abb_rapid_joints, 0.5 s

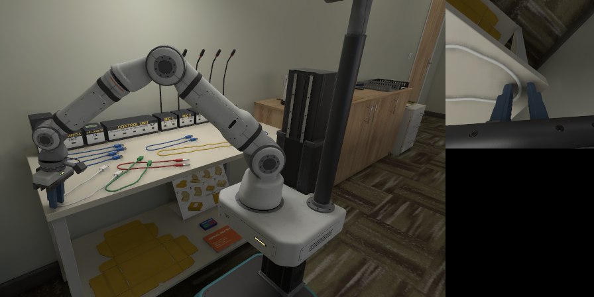R joints 31 41 85 -3 46 17, 607 -341 820, 10 -10 -99, 72 70 0, 20. Torso joints 385. Base. Camera 662 507 1301, -60 -70 -38, -77 63 3
MoveAbsJ [31.2,41.4,85.1,-3.0,45.5,16.6], vmax, fine, tool0;
g_MoveTo 19.8;
Set_torso [385.4];
Set_base [0.0,0.0,0.0];

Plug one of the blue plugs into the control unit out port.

MoveAbsJ [31.0,36.7,84.5,-2.8,50.8,16.4], vmax, fine, tool0;
Set_base [0.1,0.0,0.0];
